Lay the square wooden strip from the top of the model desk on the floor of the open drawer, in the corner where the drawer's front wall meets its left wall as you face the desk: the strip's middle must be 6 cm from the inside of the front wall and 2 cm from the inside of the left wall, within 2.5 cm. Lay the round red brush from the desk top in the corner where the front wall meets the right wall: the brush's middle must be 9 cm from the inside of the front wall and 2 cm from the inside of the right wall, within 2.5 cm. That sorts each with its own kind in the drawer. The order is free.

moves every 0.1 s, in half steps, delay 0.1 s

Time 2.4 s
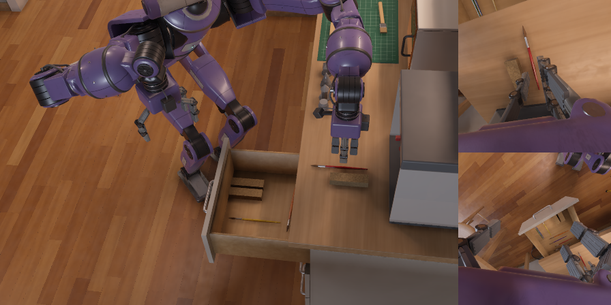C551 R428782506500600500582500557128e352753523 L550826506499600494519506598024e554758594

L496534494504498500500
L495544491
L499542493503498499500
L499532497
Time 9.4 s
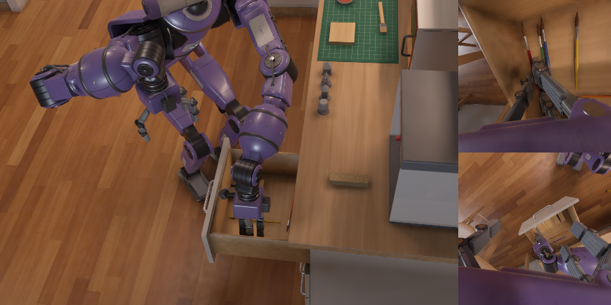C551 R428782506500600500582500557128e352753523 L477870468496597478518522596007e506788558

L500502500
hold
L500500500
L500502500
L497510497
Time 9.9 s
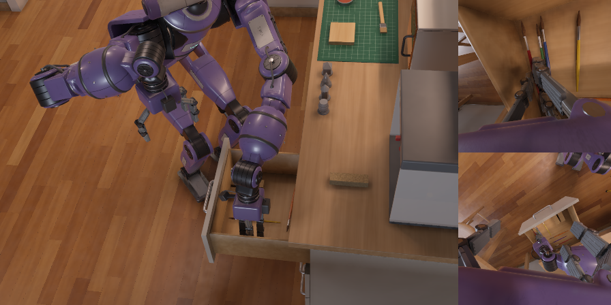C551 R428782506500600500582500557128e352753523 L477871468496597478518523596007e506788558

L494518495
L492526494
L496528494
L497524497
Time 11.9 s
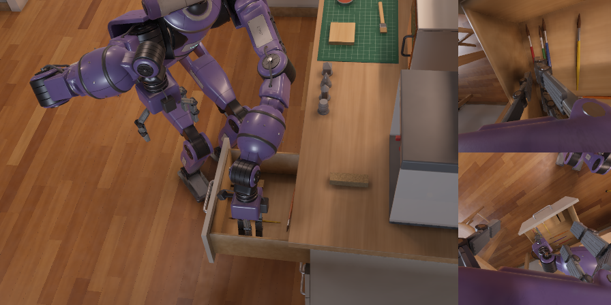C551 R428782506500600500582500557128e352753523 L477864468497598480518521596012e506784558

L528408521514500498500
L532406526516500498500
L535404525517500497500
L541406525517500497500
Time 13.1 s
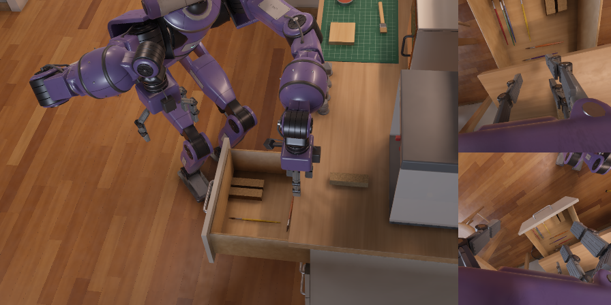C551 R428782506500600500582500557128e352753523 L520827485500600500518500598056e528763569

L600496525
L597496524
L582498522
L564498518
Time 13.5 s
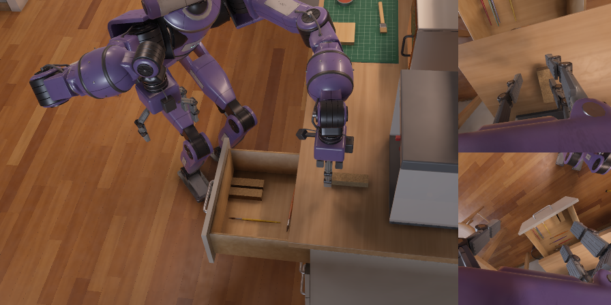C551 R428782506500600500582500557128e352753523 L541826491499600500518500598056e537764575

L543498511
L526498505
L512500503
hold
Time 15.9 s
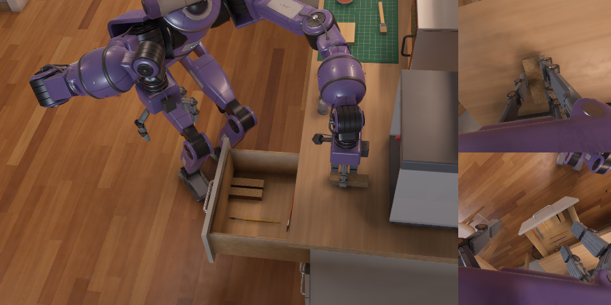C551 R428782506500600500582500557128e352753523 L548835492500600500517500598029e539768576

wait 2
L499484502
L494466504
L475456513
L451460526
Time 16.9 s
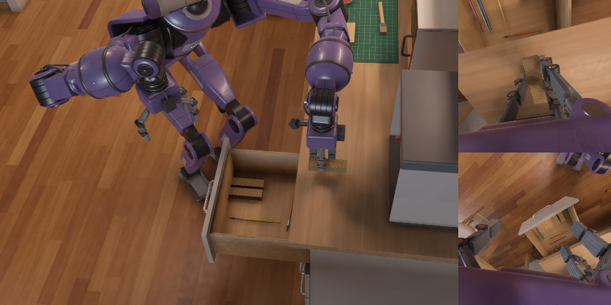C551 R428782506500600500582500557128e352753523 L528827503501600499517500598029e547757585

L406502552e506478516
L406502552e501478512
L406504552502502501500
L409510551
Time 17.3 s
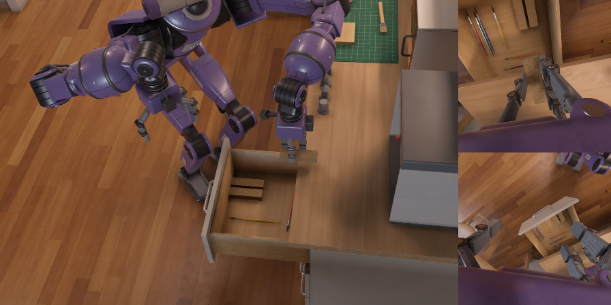C551 R428782506500600500582500557128e352753523 L508828515501600500518500598029e547752588

L422532546
L440560536
L468586523e498534486
L493600510e502544486
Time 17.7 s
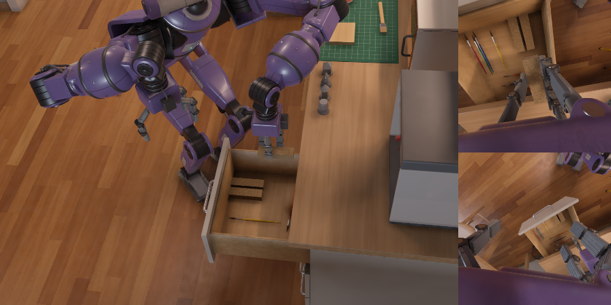C551 R428782506500600500582500557128e352752523 L495840523501600500518499598029e546756585

L505604502e502550486
L508600501
L508582501
L505566502
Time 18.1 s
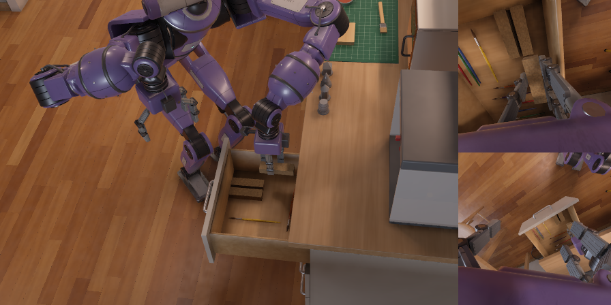C551 R428782505500600500582500557128e352753523 L496861523500600501518499598029e546767582

L504546502
L504528502
L502512501
hold
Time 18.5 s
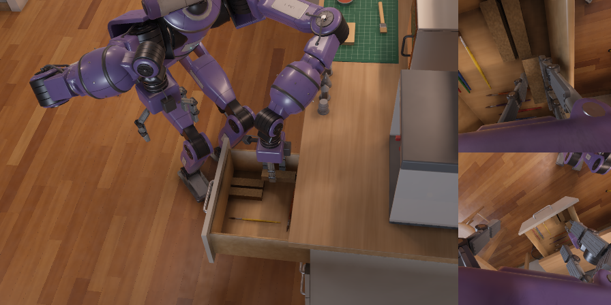C551 R428782506500600500582500557128e352753523 L497868524500600500518500598029e546771582

hold
L505508502
L511518505
L512526508
L510528507
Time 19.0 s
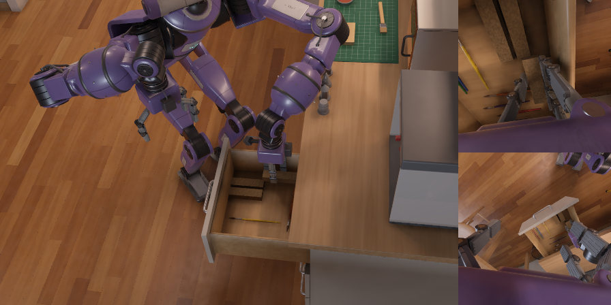C551 R428782506500600500582500557128e352753523 L498871524500600500518500598029e547773582

L505528504
L502526501e497508497
L499520502
L499514502500500500510
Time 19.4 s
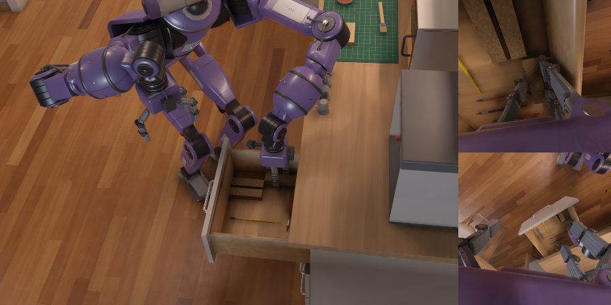C551 R428782506500600500582500557128e352753523 L499877525500600500518500598029e547776582

L500508500500500500506
L500504500
hold
hold
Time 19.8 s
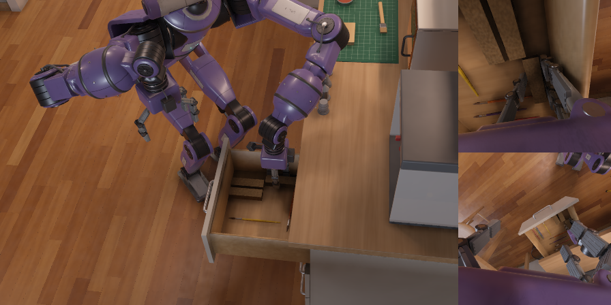C551 R428782506500600500582500557128e352753523 L499878525500600500518500598037e547777582

hold
hold
hold
L501488498
L502476496
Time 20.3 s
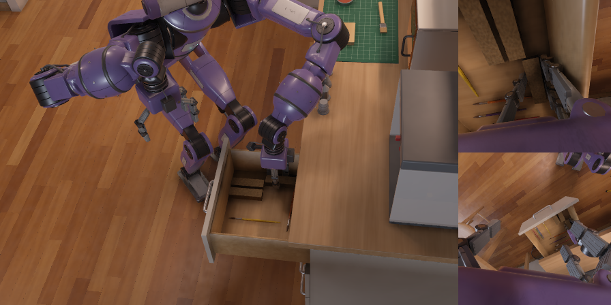C551 R428782506500600500582500557128e352753523 L499877525500600500518500598036e547776582

L502474496
L501480498
L501488498
hold
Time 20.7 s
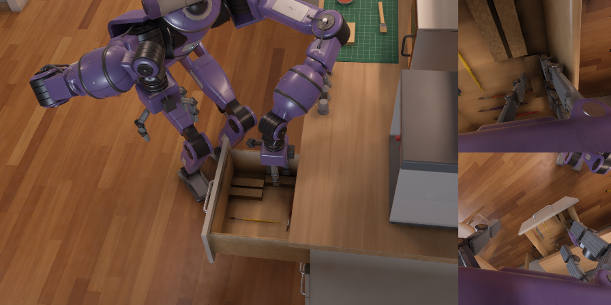C551 R428782506500600500582500557128e352753523 L499873525500600500518500598036e547774582

hold
L500502500500500500472
hold
hold
hold
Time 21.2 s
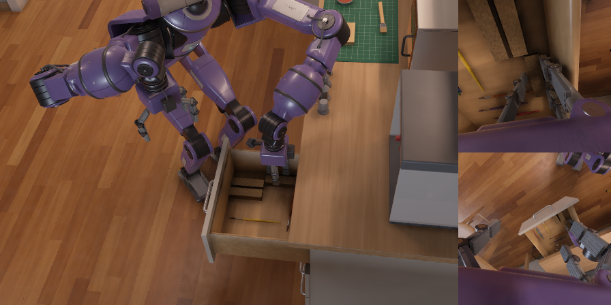C551 R428782506500600500582500557128e352753523 L499873525500600500518500598020e547774582

hold
hold
hold
L502506495
L504512491
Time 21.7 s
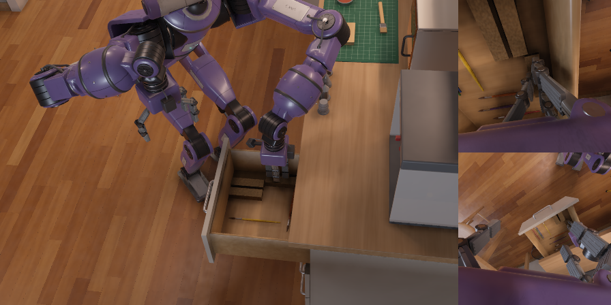C551 R428782506500600500582500557128e352753523 L500874524500600500518500598005e547774582

L504514491
L503510493
L504506502
L503504512
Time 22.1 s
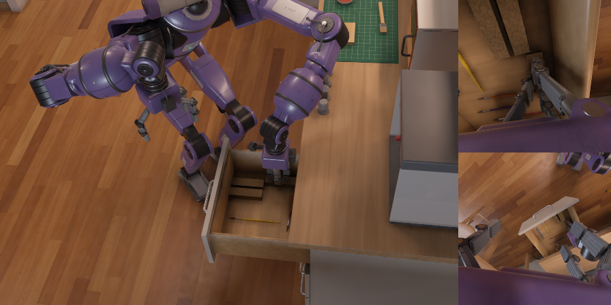C551 R428782506500600500582500557128e352753523 L500875523500600500518500598005e547776582

L504504520
L501504522
L487504518
L472504514
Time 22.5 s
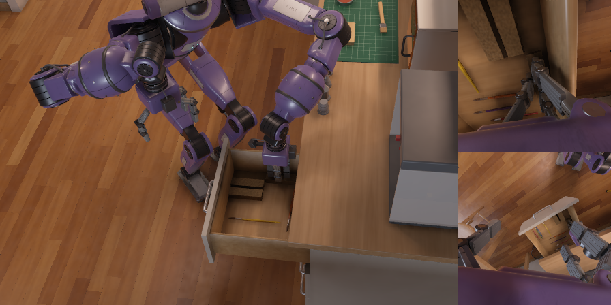C551 R428782506500600500582500557128e352753523 L500875527500600500518500598005e548775583

L457504512
L447504511e479494479
L442504511
L440504512500500500500
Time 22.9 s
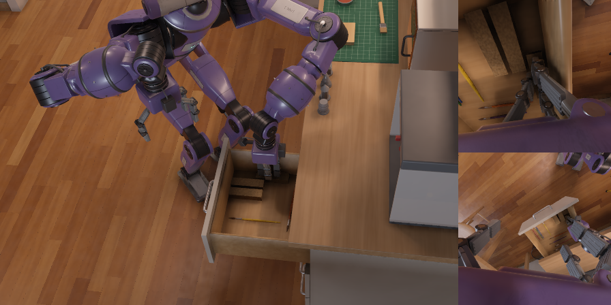C551 R428782506500600500582500557128e352752523 L489875529500600500518500598005e544774579

L442504511
L442504511
L447504511
L456504509
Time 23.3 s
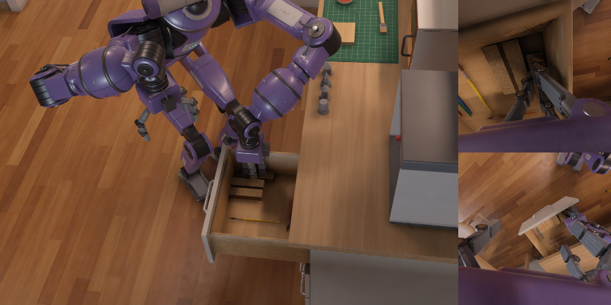C551 R428782506500600500582500557128e352752523 L478875531500600500518500598005e538775574

L471504507
L482504505
L489504504
hold
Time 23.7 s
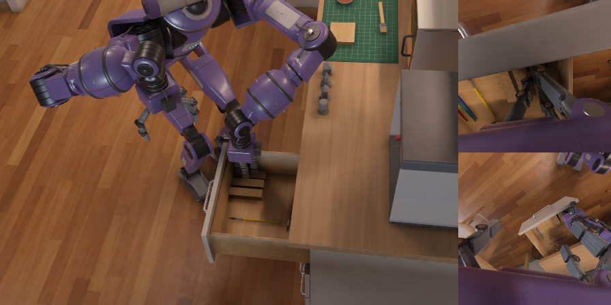C551 R428782506500600500582500557128e352752523 L473875532500600500518500598005e536776572

hold
hold
L499488502
L501470498
L508446488e502464505
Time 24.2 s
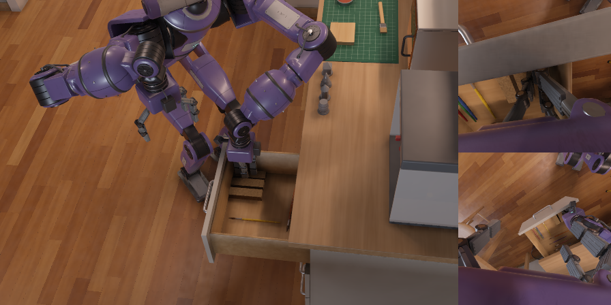C551 R428782505500600500582500557128e352753523 L473874532500600500518500598005e537774573

L514430480e505456509
L523422469e508458512
L531418459500500500540e509460515
L535414457500500500540e505460513
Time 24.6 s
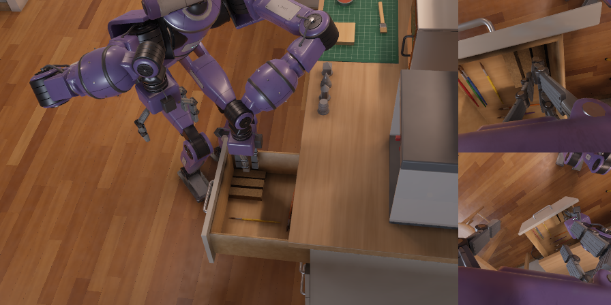C551 R428782506500600500582500557128e352753523 L477858526500600500518500598005e538764576

L536414459500500500540e503462512
L533416465500500500540e503466512
L531418466500500500540e501466512
L526432472500500500535e495472506
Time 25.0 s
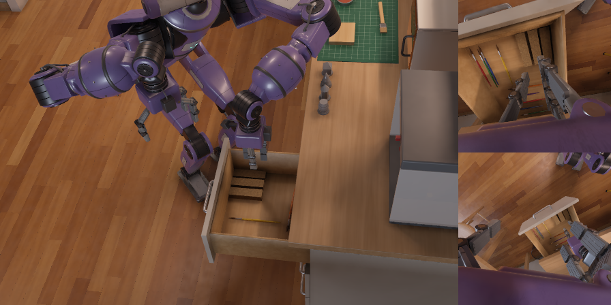C551 R428782506500600500582500557128e352752523 L485839518500600500518500598043e539756579

L519446478
L514464484
L509478491
L504490495
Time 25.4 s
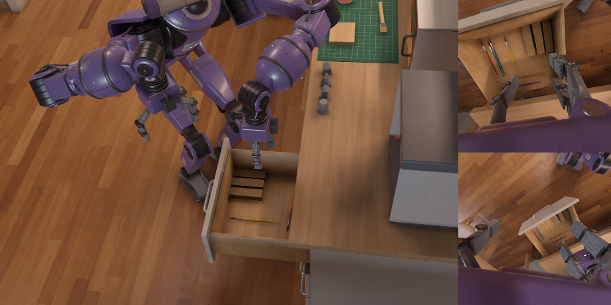C551 R428782506500600500582500557128e352752523 L488828514500600500518500598070e539753580

hold
hold
hold
hold
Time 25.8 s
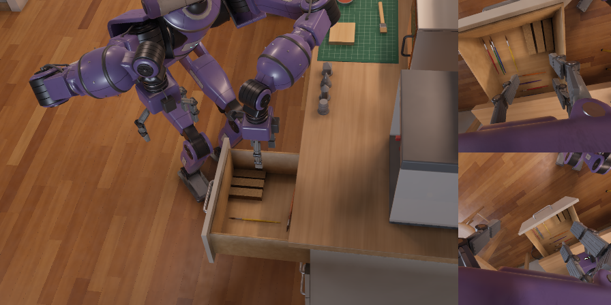C551 R428782506500600500582500557128e352752523 L489828513500600500518500598070e539753580

hold
hold
hold
hold
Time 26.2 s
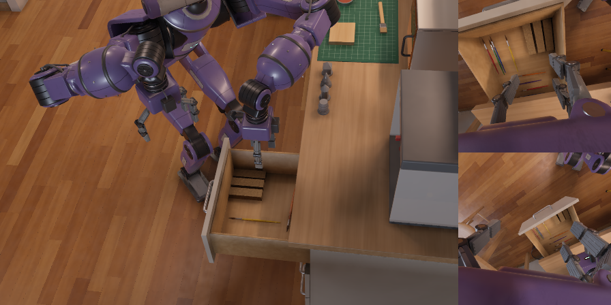C551 R428782506500600500582500557128e352752523 L489828513500600500518500598070e539753580

hold
hold
hold
hold
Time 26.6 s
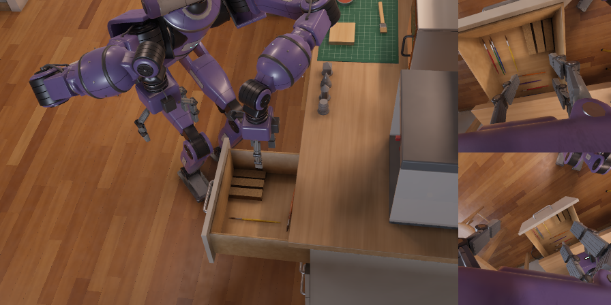C551 R428782506500600500582500557128e352752523 L489828513500600500518500598070e539753580

done
